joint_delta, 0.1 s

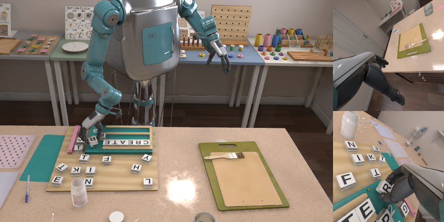R joints -15 12 18 110 -21 -97 87, 236 -485 71, 1 0 -100, -25 -97 0, 32, tips 15 23 124, 21 70 125, 4 70 125. L joints 24 31 -31 141 20 -111 46, 368 180 290, 0 0 -100, -100 0 0, 96, tips 15 12 123, 21 -106 124, 4 -106 125. Torso joints 552. Base. Camera 1262 -1027 960, -60 59 -54, 67 74 5

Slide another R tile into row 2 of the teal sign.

R480458523526474406613485t500510498i500493499m500496499 L501500501500501500500500 B500500500
